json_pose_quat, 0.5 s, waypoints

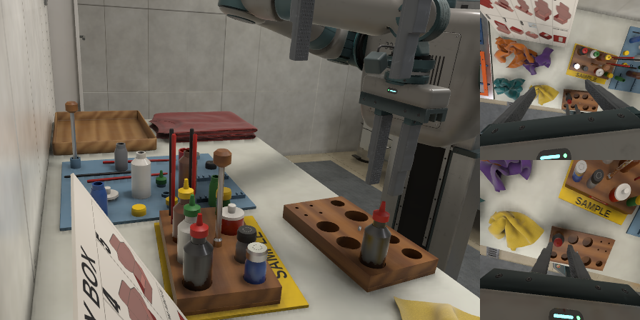R 448 168 181, 1 -1 -100, -18 -98 0, 37. L 650 205 388, 0 0 -100, 0 -100 0, 128. Base. Camera 1044 499 429, -61 -72 -34, -77 63 7
{"right": {"position": [0.448, 0.168, 0.181], "rotation": [0.003, 0.996, -0.090, 0.003], "gripper": 0.037}, "left": {"position": [0.650, 0.205, 0.388], "rotation": [0.001, 1.000, 0.000, 0.000], "gripper": 0.128}, "base": [0.000, 0.000, 0.000]}

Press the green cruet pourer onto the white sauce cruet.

{"right": {"position": [0.476, 0.049, 0.189], "rotation": [0.002, 0.996, -0.088, -0.002], "gripper": 0.043}, "left": {"position": [0.651, 0.205, 0.388], "rotation": [-0.001, 1.000, 0.000, 0.000]}, "base": [0.000, -0.001, 0.000]}
